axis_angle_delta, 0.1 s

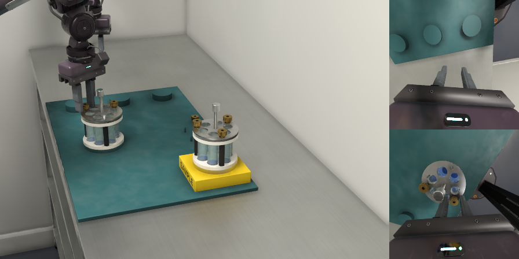R 369 16 117, -1 -1 -100, -86 -52 1, 28. L 449 332 132, 0 0 -100, -96 29 0, 35. Base. Camera 173 -1420 748, 29 85 -44, 95 -32 0

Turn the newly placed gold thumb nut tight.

right position: 0.0 0.0 0.0; rotation: 0.00 0.00 1.00 25.4
base: 0.0 0.0 0.0
